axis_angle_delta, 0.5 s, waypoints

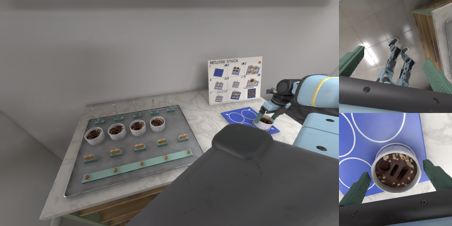R 175 -773 57, 1 -1 -100, -47 -88 1, 98. L 303 332 335, -1 0 -100, 49 -87 -1, 110. Base. Head -39 42. Camera 149 -54 537, 57 -47 -67, -64 -77 0

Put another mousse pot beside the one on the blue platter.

right position: 4.3 5.5 5.4; rotation: 0.04 0.07 -1.00 5.2; gripper: 10.1
left position: 0.0 0.0 0.0
base: 0.0 0.0 0.0
